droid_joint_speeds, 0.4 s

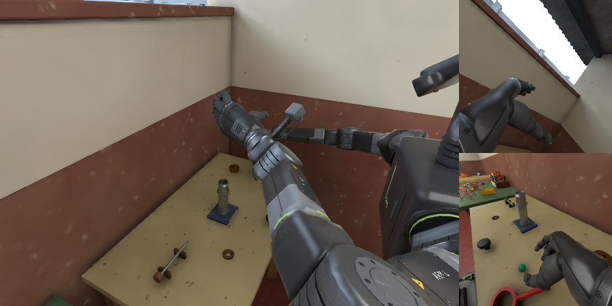R joints 54 57 -56 65 123 -71 -32, 491 -323 74, -35 50 -79, 81 58 1, 37, tips 15 11 124, 15 82 125, 6 44 74, -9 41 66, -22 39 60. L joints 132 52 -116 126 -15 -34 -162, 467 31 518, 25 -97 -2, -90 -23 -38, 96, tips 15 12 123, 21 -106 124, 4 -106 125, -13 -107 122, -28 -104 102. Torso joints 293. Base. Camera 246 612 724, 35 -80 -49, -91 -41 2

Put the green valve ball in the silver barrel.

[0.01, -0.06, 0.00, -0.10, -0.02, -0.07, -0.09, 0.62, 0.000, 0.000, 0.000, 0.000, 0.000, 0.000, 0.000, 0.000, 0.000, 0.000, 0.000, 0.000, 0.000, 0.000, 0.000, 0.00, 0.00, 0.00, 0.00, 0.00, 0.00, 0.00, 0.00, 0.000, 0.000, 0.000, 0.000, 0.000, 0.000, 0.000, 0.000, 0.000, 0.000, 0.000, 0.000, 0.000, 0.000, 0.000, 0.000, 0.000, 0.000, 0.000]
